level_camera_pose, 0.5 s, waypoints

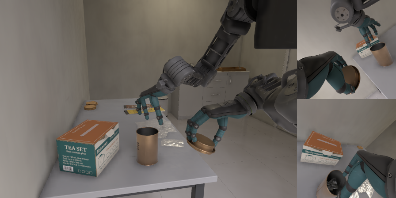R -3 247 716, -7 99 8, -72 -11 69, 78, tips 16 -21 120, 18 46 124, 4 99 126, -18 145 98. L 157 248 529, -36 93 -2, 93 36 7, 64, tips 15 -7 125, 20 -85 125, 3 -87 125, -12 -81 121. Base. Camera 431, 0 24 97, 100 0 0
R499562429493599508428489569078t500500500i500500500m500500500r500500500 L539562382464593498593536507064t500500500i500500500m500500500r500500500 B500500500

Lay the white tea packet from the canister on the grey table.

R501562429491599506413489549079i500503501m500501500 L539562383464593498593536507049t502446483i500533493m501518496r501508499
